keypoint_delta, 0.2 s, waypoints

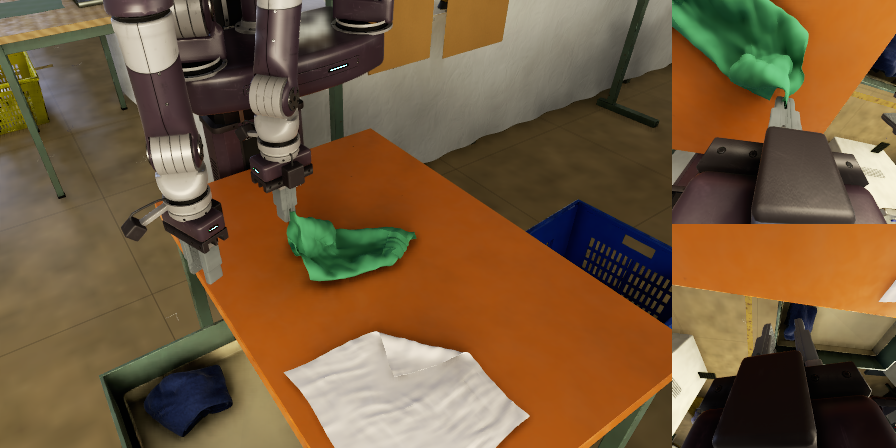R -231 582 629, 0 100 0, 78 0 -62, 30. L -106 565 757, 0 100 -1, -79 -1 -61, 2. Base. Camera 1481, -2 62 79, 100 3 0

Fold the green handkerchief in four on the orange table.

R515504516500500498502500501 L517491516493500502506500497 B500500500
